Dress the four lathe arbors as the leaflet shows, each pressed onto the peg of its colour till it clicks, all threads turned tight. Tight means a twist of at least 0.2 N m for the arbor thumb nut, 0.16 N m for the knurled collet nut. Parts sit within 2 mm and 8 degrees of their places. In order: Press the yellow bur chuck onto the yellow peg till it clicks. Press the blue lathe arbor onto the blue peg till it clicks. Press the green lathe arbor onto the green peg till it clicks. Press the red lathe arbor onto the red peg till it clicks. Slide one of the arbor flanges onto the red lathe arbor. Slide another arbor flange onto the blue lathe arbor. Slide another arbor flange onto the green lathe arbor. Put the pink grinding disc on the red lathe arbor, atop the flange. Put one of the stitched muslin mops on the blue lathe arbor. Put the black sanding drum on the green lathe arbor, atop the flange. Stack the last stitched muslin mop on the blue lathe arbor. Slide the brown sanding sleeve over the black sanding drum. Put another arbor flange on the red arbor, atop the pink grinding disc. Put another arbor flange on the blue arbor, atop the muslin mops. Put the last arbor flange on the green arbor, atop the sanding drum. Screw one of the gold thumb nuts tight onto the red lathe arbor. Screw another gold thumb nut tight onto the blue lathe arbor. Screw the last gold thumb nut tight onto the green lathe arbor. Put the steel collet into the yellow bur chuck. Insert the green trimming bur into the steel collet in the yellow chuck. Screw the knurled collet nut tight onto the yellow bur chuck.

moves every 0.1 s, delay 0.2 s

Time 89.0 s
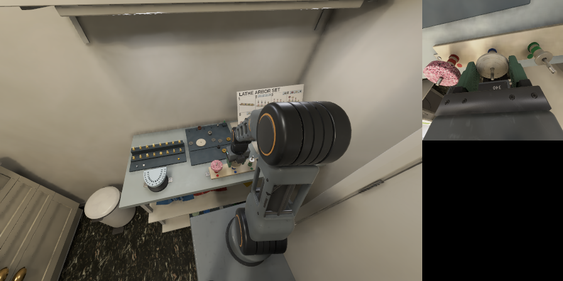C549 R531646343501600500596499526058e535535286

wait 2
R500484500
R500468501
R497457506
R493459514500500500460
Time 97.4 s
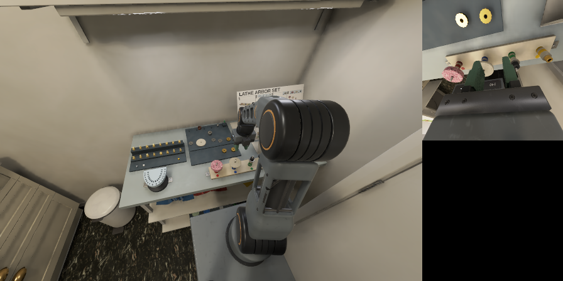C549 R537633358501600500598499522037e535536289

R456512526500504501500
R455512526500504501500
R455513527501504501500
R455513527501504500500
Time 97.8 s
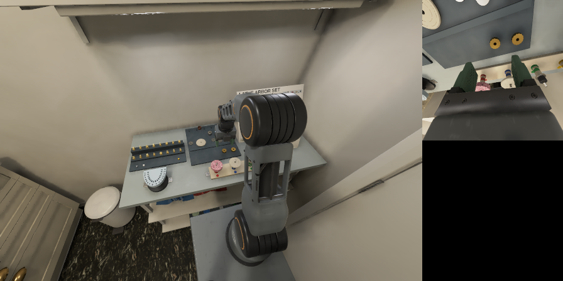C549 R516639370501600499599499515068e529541302

R455512526500503500500
R457513525500503501500
R465518521501503501500
R475522515
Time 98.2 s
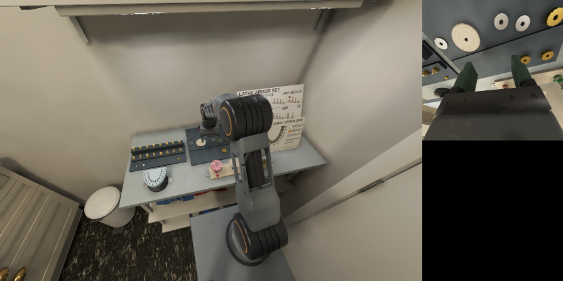C549 R496643380501600500600499510068e520550313

R487517508500501500500
R496509503
hold
R501501500
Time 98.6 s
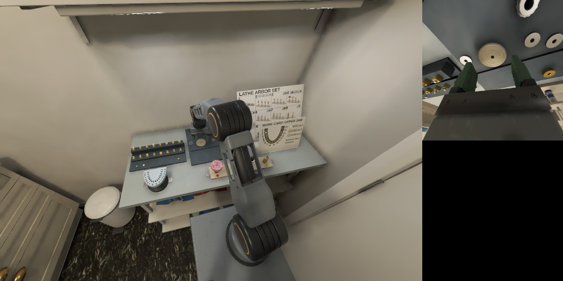C549 R485650387501600500600499507068e513558320

hold
hold
R500509500
R500517501
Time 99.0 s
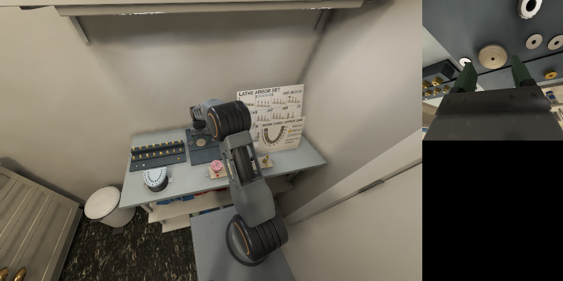C549 R485652387501600500600499507068e513559321

R500518501
R500514500
hold
R500503499
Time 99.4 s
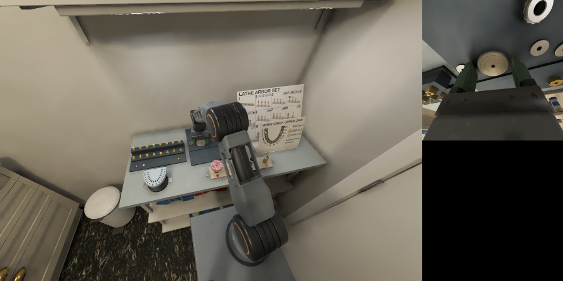C549 R485657387501600500600499507068e512561322

R500500500
R500500500501500500460
R500500500500500500460
R500500500500500500460
hold
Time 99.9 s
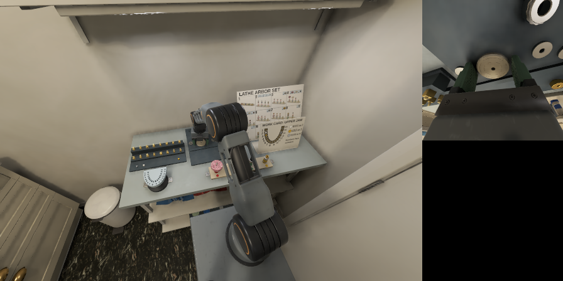C549 R485659387501600500600499507068e512562323

hold
R500500500500500500460
R500500500500500500490
R500500500500500500490
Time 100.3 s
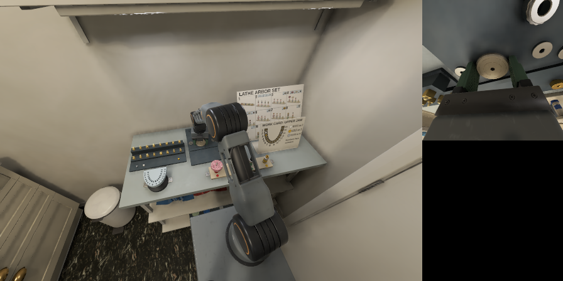C549 R485659387501600500600499507059e512562323

R500500500500500501490
hold
hold
hold
hold
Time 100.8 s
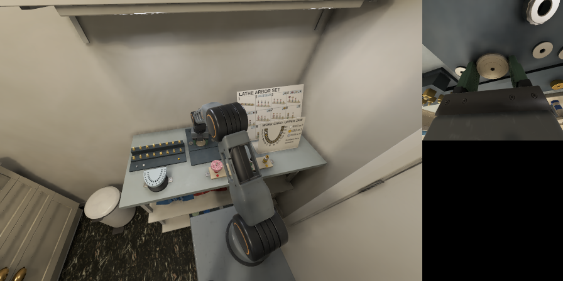C549 R485659387500600500600500507059e512562323

R503486498
R507472493
R517467483
R527471474
R534477467
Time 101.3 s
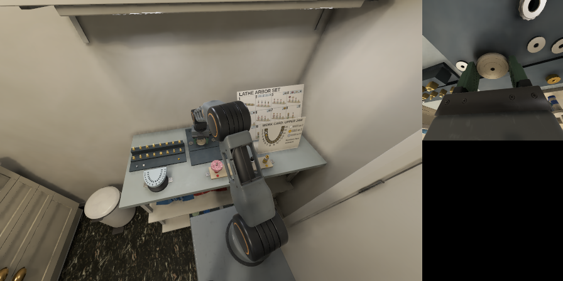C549 R486653386500600500600500507059e514558320

R537482464
R537485463
R538486463
R538486463
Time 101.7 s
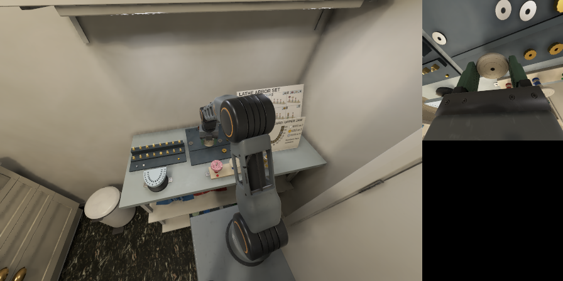C549 R499643373500600501600500507059e522545307

R537485463
R538485463
R537487464
R533496468
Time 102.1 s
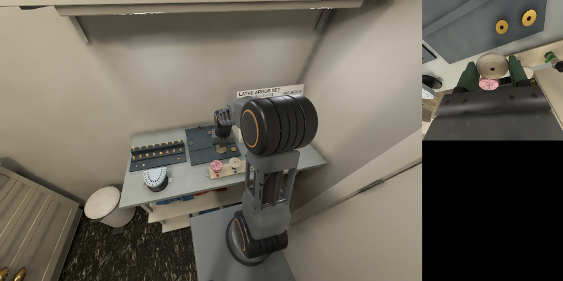C549 R516637358499600501600501507059e530537291

R527504474
R516506485
R506505495
hold
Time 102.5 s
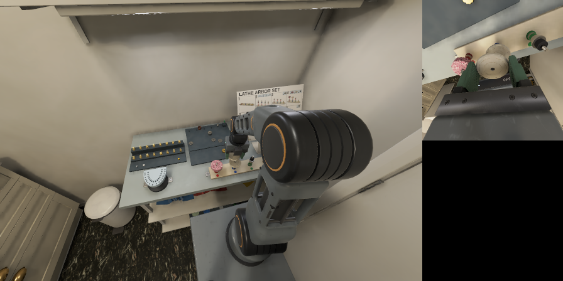C549 R530635345499600500600501507059e535533278

hold
hold
R500504500
R500507500
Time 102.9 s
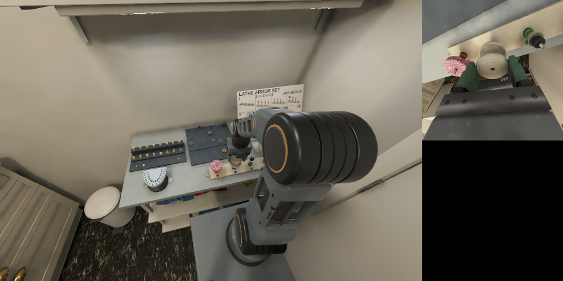C549 R531636343500600500600500507059e535533278

R500508500
R500507500
hold
hold
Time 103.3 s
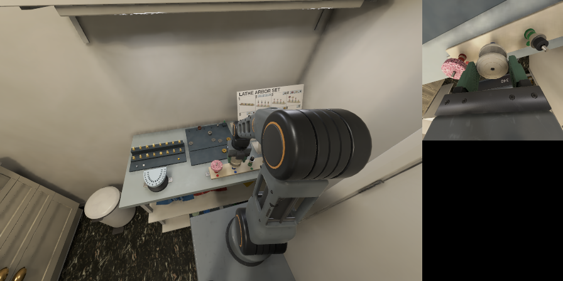C549 R531639343500600500600500507059e535534279

hold
R500506500
R500512500
R500513500
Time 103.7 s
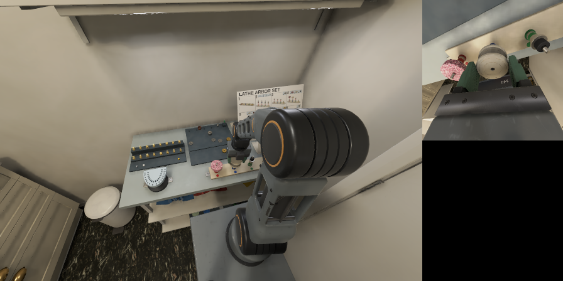C549 R531639343500600500600500507059e535534280

R500510499500500499510
R500505499500500499509
hold
hold
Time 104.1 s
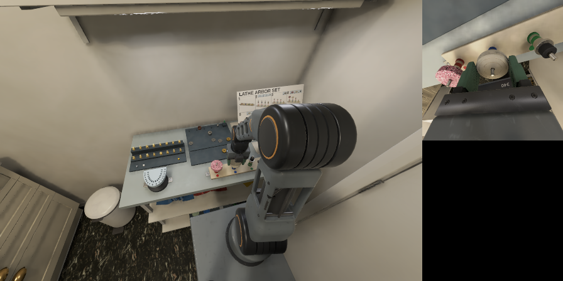C549 R531644343501600500600499507059e535535284

hold
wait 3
R500486501
R499472502
R493467511502501500500
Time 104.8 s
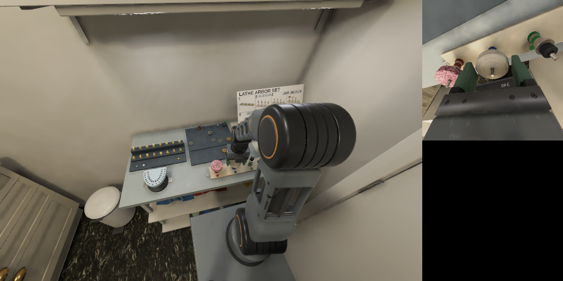C549 R531644343501600500600499507068e535535284

R486472522503502501461
R479487534505503501500
R475503541506503500500
R473511544506503500500
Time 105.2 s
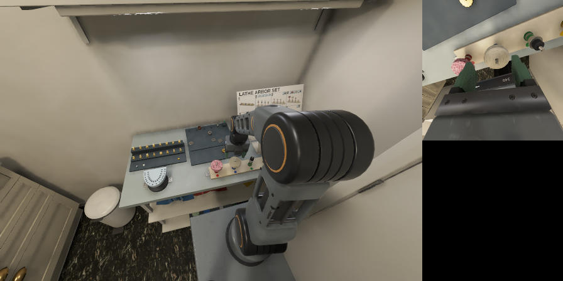C549 R529634346501600502600499506068e534534278

R472512545507503500500
R472511545507503500500
R472512545507503500500
R472512545507503500500
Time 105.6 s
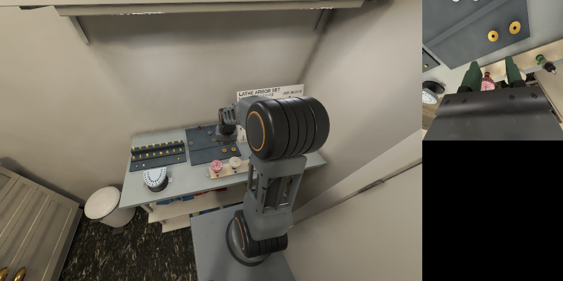C549 R518634363501600510600499501047e531537292

R473511544507503500500
R473511545508503500500
R472512545508503500500
R472512545507503500500
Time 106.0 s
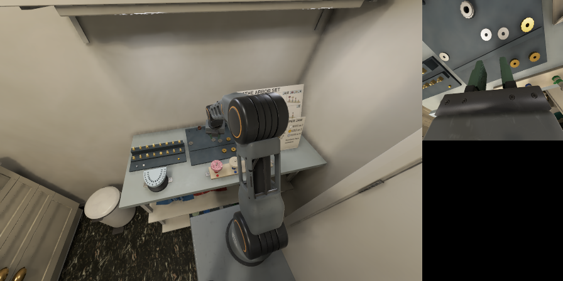C549 R505639384502598520600499496029e524544306

R473511544507503499500
R473511544507504499500
R473511544507503500500
R476512540507503500500
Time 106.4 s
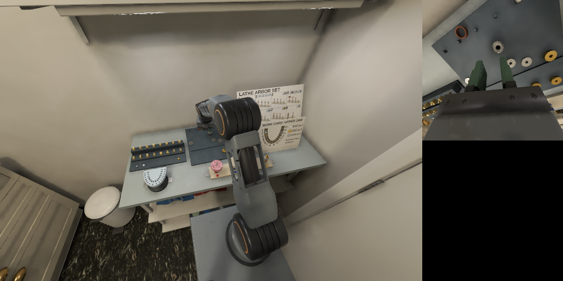C549 R494643401503596528600499492029e517556319

R480512532506502499500
R488509519
R496506508
R500502502
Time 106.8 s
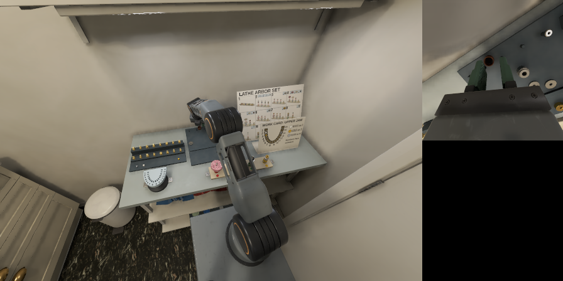C549 R482648419506593537599499487029e510570329

hold
hold
hold
hold
R500509501
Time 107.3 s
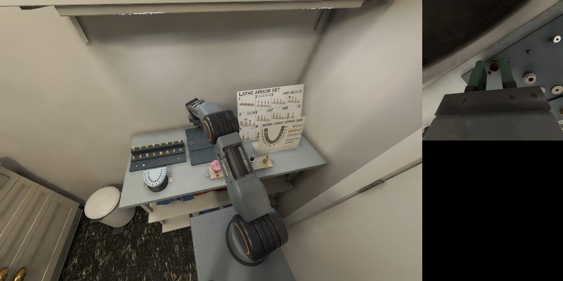C549 R481649421506592539599499487029e509573330

R500517501
R500518501500501500500
R500513500
R500507499
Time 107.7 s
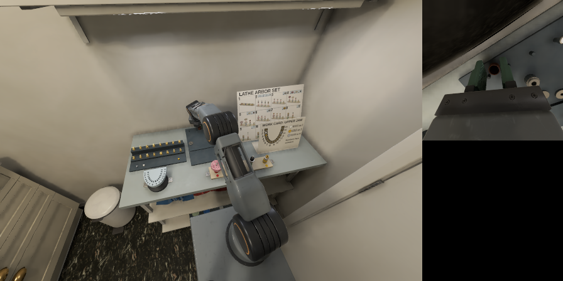C549 R481654421506592538599499486029e509575331

hold
R500500500
R500500500500500500471
hold
hold
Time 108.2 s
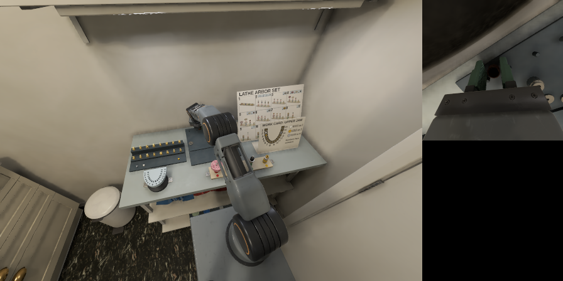C549 R481657421506592539599499486029e508576332

hold
hold
hold
hold
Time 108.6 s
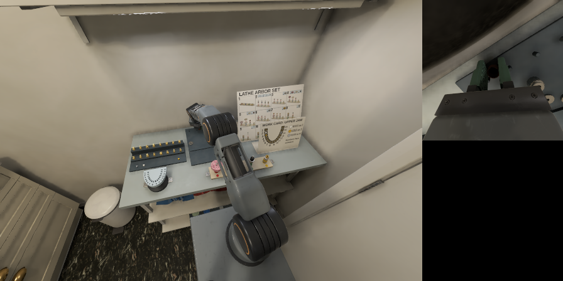C549 R480657421506592539599499486023e508576332

hold
R503486498500499500500
R507473493500498500500
R518469482500496500500
R528475471500493500500
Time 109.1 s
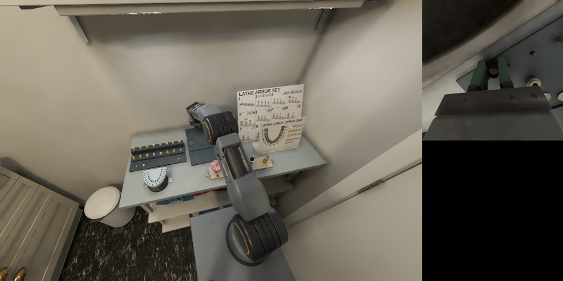C549 R481653421506592539599499487022e509575331

R535482465500491500500
R537487462500491500500
R537490462499491500500
R538491461499491500500
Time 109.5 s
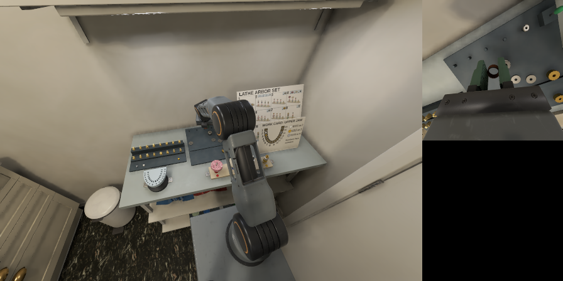C549 R494643409502592540600499497022e516558321

R538491462499491500500
R538491462500491500500
R538491462500491499500
R538491461499491499500
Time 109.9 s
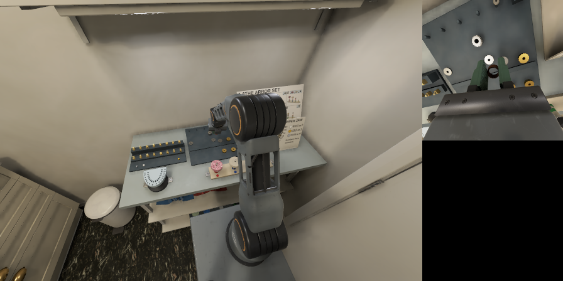C549 R508640394497592539600500509022e526545308

R537490462499491500500
R538490462500490500500
R538491462500490500500
R537491462499491500500
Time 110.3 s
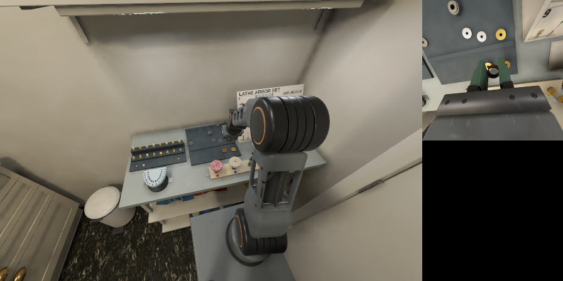C549 R526635376491592538597500524022e534537293

R538491462499491499500
R537493462499491499500
R533500467499492500500
R526507474500494500500
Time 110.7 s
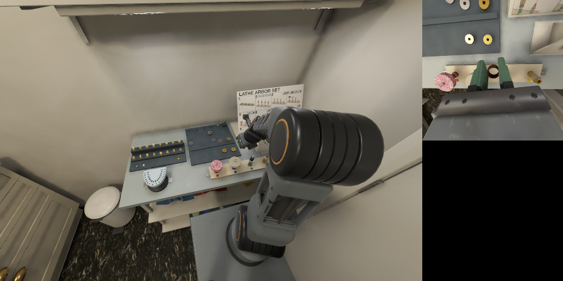C549 R542632360486592537593499538022e537534278

R515509485500496500500
R506506495
R501503500
hold
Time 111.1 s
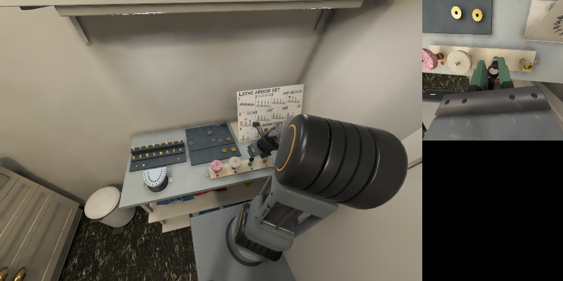C549 R551633351482592536590500545022e538533273

hold
hold
R501506501
R501512500
R501514500
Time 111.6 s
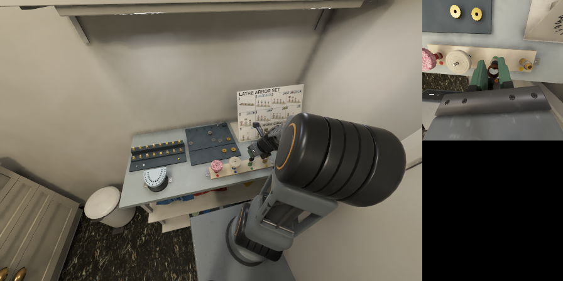C549 R551634351482592535589500545022e538533273

R501512500500500499500
R500510500
R500508500
hold
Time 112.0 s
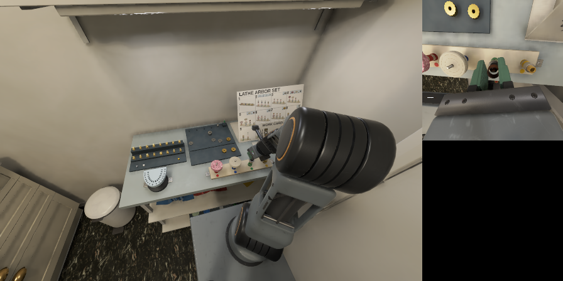C549 R552639351483592535589500545022e540534278

R500502500
hold
hold
R500506500
R500510500500500500510
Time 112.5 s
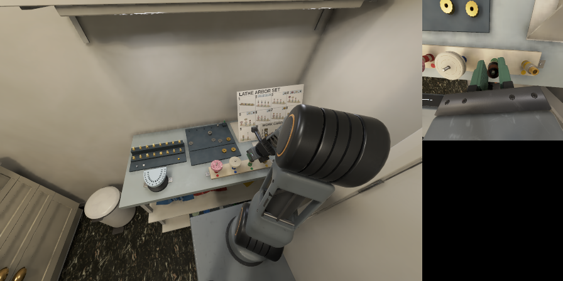C549 R552642351483592535589499545022e540534279

R500508500500500500506
R500503500
hold
hold
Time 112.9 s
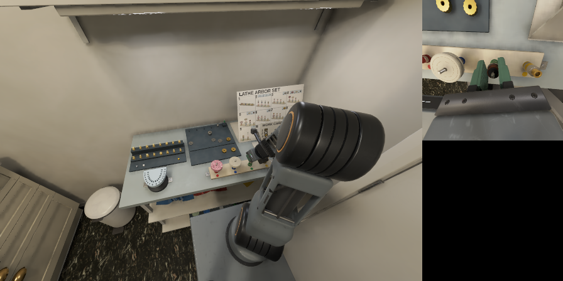C549 R551644351483592535589499545022e541534282

hold
hold
hold
R500484500
R499468501
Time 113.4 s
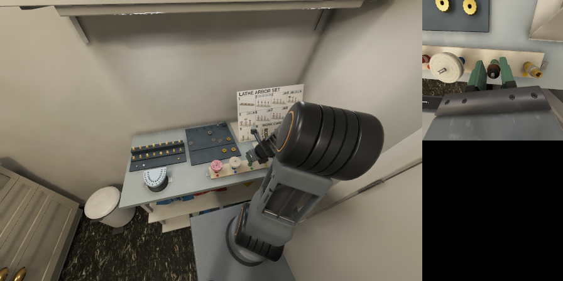C549 R551645351483592535589499545028e541534282

R495457504499499500500
R490458510497497499506
R478479520495495498500
R467504529493492497500
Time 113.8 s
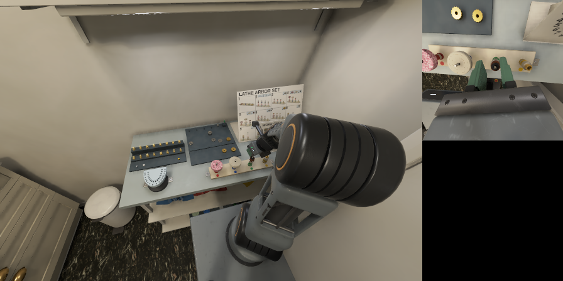C549 R550631352483592534589499546028e538533273

R462518534492491496500
R462521535492491495500
R462521534493491495500
R462522534493491496500
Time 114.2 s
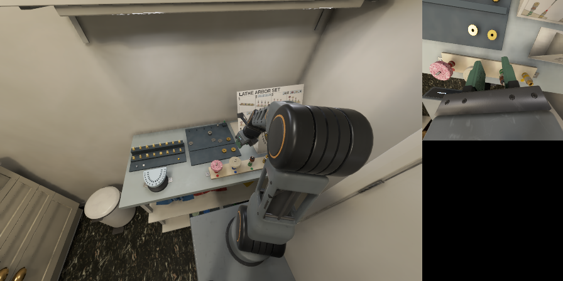C549 R537632364486596523583499555034e538534282

R462522534493491496500
R462522534493491495500
R462522534494491494500
R463521533494491494500
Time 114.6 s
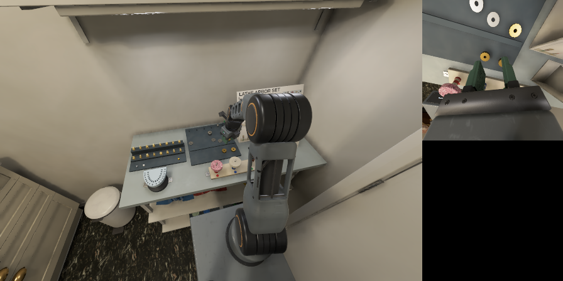C549 R521640378491599511576500565034e533541302

R467520530495492495500
R473519525496493496500
R484514515
R493507506499498499500
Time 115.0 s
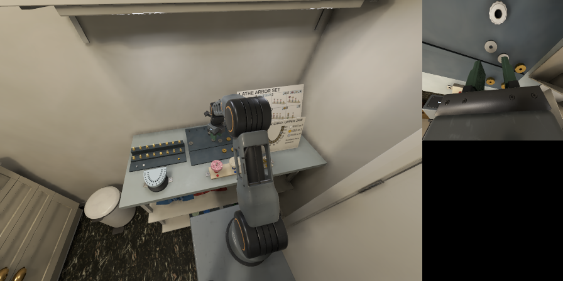C549 R508648390499600502568499573034e524554319

R499502501
hold
hold
hold
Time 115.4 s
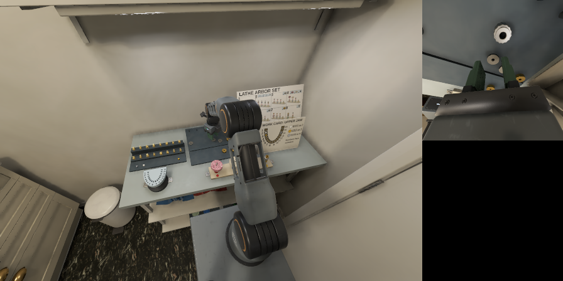C549 R503651394501600500565499576034e521559324

R500509500
R500517499
R500519499
R500514500
R500508500
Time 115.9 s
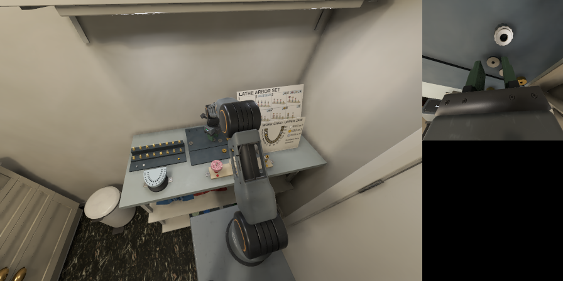C549 R503655394501600500565499576034e521560325

hold
hold
R500499500500500501465
hold
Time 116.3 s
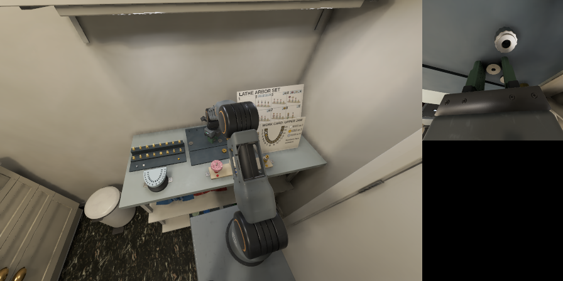C549 R503659394501600500565499576034e521562326

R500500500500500500500
R500500500
hold
hold
